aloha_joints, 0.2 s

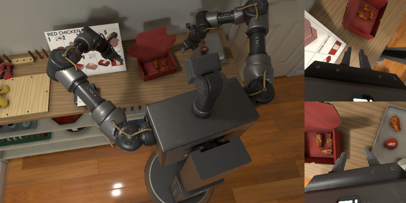R joints 103 31 -119 103 -56 -8 -34, 585 -220 124, 29 7 -95, 25 -97 0, 56. L joints 108 30 -126 83 -39 34 -105, 615 187 182, 0 -46 -89, -98 -17 9, 24. Torso joints 801. Base. Camera -205 249 1226, 43 -13 -90, -33 -94 -3
[1.889, 0.517, -2.207, 1.446, -0.673, 0.590, -1.828, 0.22, 1.804, 0.536, -2.082, 1.792, -0.980, -0.138, -0.596, 0.51, 0.801, 0.000, 0.000, 0.000]

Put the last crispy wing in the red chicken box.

[1.888, 0.518, -2.208, 1.444, -0.673, 0.591, -1.830, 0.22, 1.801, 0.627, -2.107, 1.686, -0.928, -0.059, -0.853, 0.51, 0.801, 0.000, 0.000, 0.000]
